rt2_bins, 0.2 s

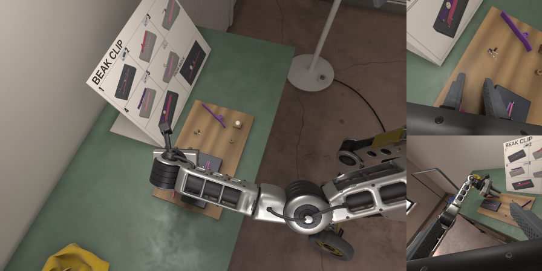R 362 66 418, 36 85 -39, 79 -50 -35, 110. L 584 402 54, 29 -53 -80, -87 -49 0, 30. Camera 305 629 797, 31 -36 -88, -83 -55 -6

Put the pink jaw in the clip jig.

0 128 128 128 128 128 128 0 128 128 128 128 128 128 187
